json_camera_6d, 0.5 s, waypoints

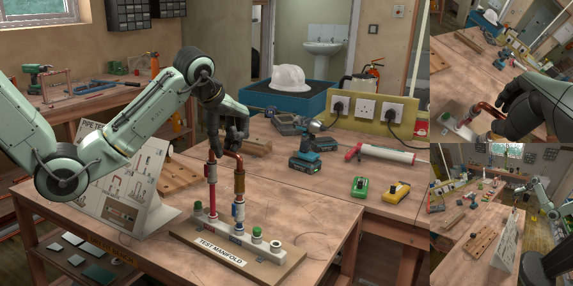R 25 14 966, 2 93 37, 65 -29 70, 25, tips 19 34 148, 31 78 150, 8 78 150, -14 49 79. Base. Camera 1516, -2 -93 -37
{"arm": {"position": [0.025, 0.014, 0.966], "rotation": [-0.758, -0.229, 0.610, 0.652, -0.289, 0.701], "gripper": 0.025, "thumb": [0.019, 0.034, 0.148], "index": [0.031, 0.078, 0.150], "middle": [0.008, 0.078, 0.150], "ring": [-0.014, 0.049, 0.079]}, "base": [0.000, 0.000, 0.000]}

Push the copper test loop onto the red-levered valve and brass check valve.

{"arm": {"position": [0.026, 0.014, 0.966], "rotation": [-0.756, -0.229, 0.613, 0.654, -0.286, 0.700], "gripper": 0.015, "thumb": [0.019, 0.039, 0.148], "index": [0.031, 0.074, 0.150], "middle": [0.008, 0.072, 0.150], "ring": [-0.014, 0.049, 0.079]}, "base": [0.000, 0.000, -0.001]}
